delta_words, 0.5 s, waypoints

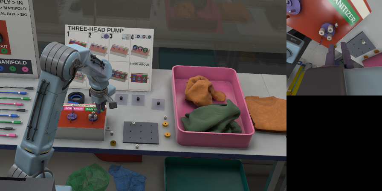R -122 1055 1257, 0 100 0, 61 0 79, 16. Camera 1177, 3 61 79, 100 -5 0

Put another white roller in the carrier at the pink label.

R right 129 down 69 away 33 ccw 46 open 3
